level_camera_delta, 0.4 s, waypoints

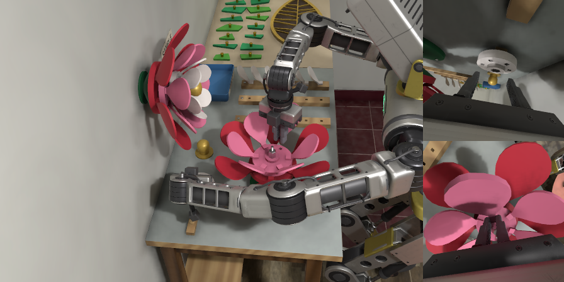R 108 920 959, 0 100 -1, 79 -1 -61, 12. L -141 1020 910, 11 65 75, -99 0 15, 60. Base. Camera 1086, -7 69 72, 100 10 0

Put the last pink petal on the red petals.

R500513501500500500497 L500500500 B500500500
